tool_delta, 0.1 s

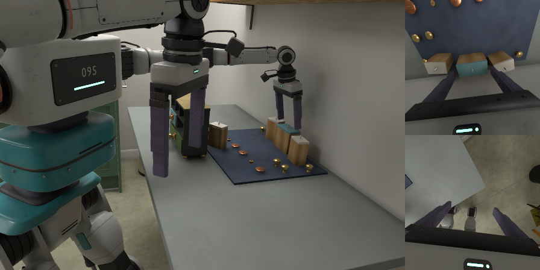R -28 237 517, 0 100 0, -38 0 -92, 128. L 363 368 1163, 22 97 7, -31 0 95, 109. Base. Camera 497, 2 36 93, 100 -6 0

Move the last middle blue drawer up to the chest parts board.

L501501500 B500500500
